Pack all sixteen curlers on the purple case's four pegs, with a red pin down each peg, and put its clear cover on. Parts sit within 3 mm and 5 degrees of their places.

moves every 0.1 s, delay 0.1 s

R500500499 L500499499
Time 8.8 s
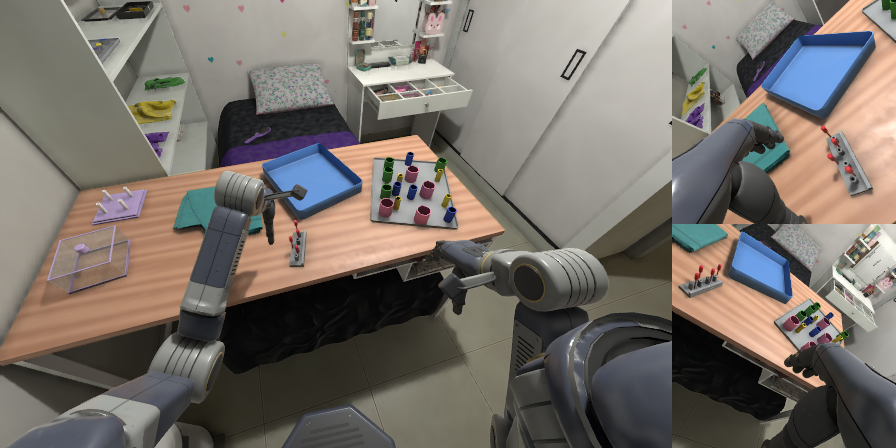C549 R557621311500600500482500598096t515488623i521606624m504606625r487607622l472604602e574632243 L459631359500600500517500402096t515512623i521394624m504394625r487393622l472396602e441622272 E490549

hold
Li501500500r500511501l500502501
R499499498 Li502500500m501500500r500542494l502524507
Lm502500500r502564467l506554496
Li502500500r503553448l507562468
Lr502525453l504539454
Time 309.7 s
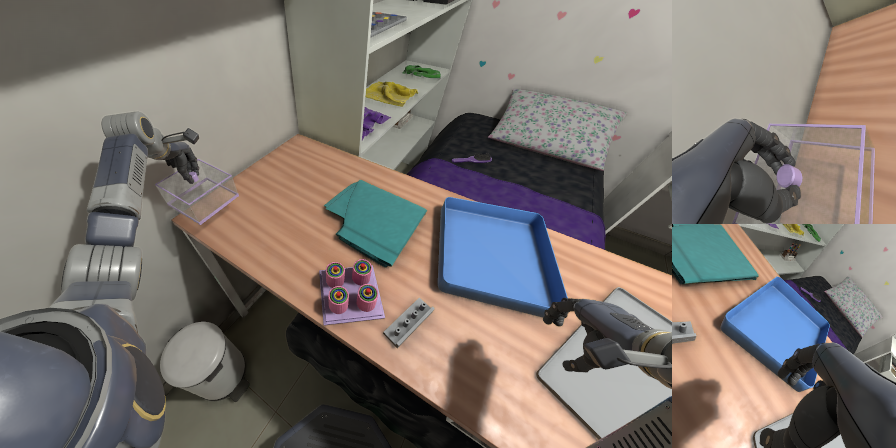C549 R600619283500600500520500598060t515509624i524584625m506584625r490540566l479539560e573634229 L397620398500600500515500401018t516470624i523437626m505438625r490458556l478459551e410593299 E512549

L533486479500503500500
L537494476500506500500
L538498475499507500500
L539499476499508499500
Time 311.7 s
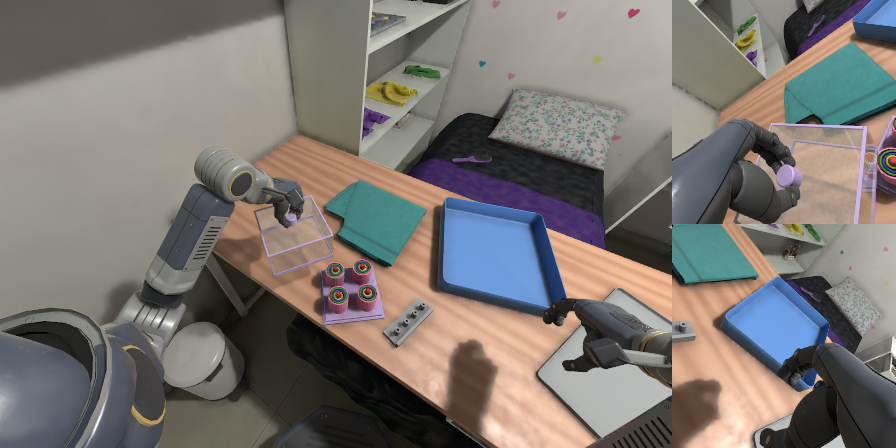C549 R600619283500600500520500598060t515509624i524584625m506584625r490540566l479539560e573634230 L477616350500600500457500410018t515470624i523437626m506438626r490457556l478458551e421615288 E512549

L538499476499509500500
L538498476500509500500
L537498476500509500500
L537499476500509499500e513497511
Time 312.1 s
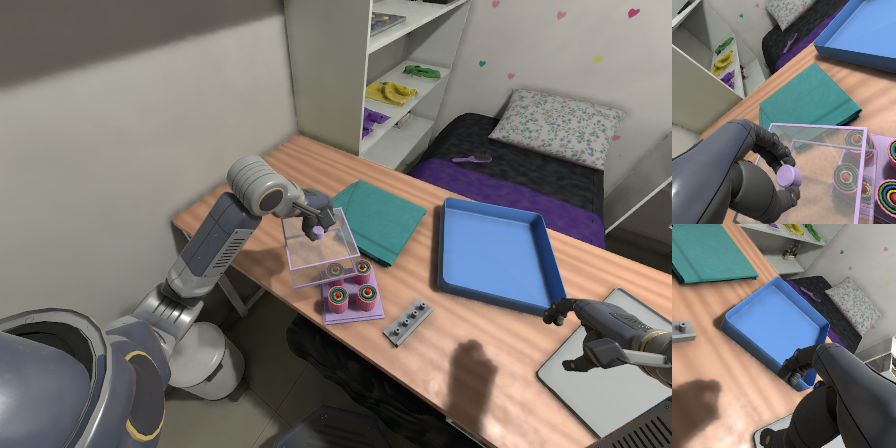C549 R600620283500600500520500598060t515509624i524584625m506584625r490540566l479539560e572634230 L494615340500600499445499416018t515470624i523437626m506438625r490457556l478458551e426616292 E512549

L536500477500508499500
L533500478500508500500
L524501484500506500500
L514503490500503499500
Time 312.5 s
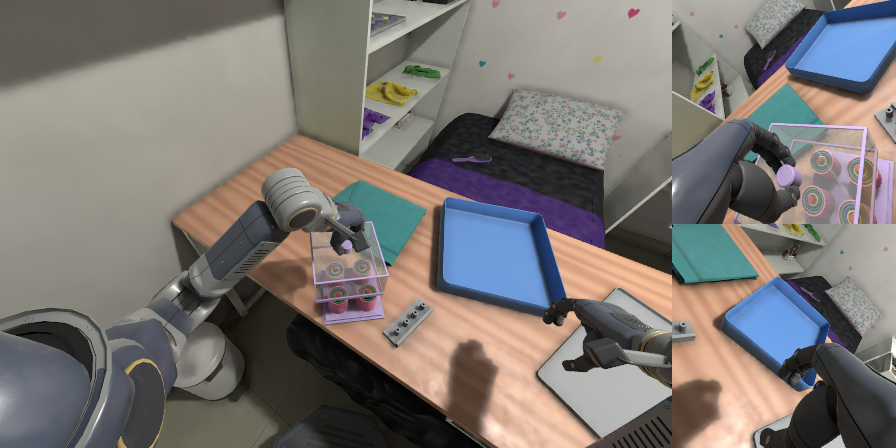C549 R600620283500600500520500598060t515509624i524584625m506584625r490540566l479539560e572634230 L509616330499600499435499424018t515470624i523437626m506438625r490457556l478458551e433615297 E512549

L506502495
L501500498
hold
hold
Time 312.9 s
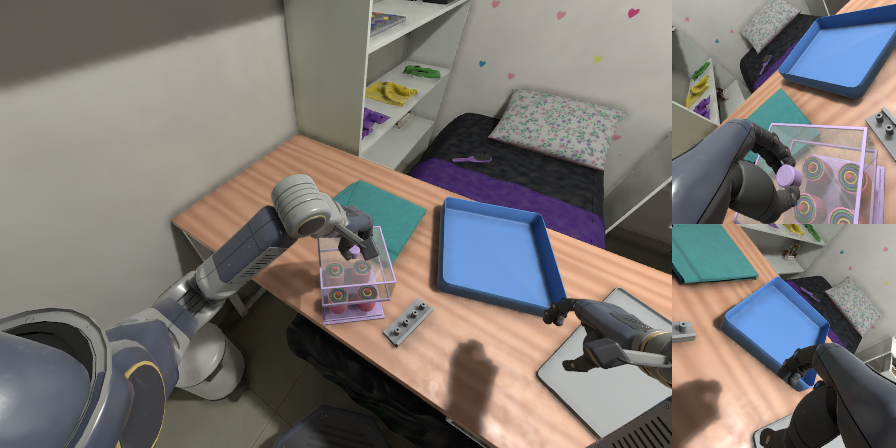C549 R600619283500600500520500598060t515509624i524584625m506584625r490540566l479539560e572634230 L512617329500600499434500425018t515470624i523437626m506438625r490457556l478458551e435615297 E512549

hold
hold
L498499499
hold
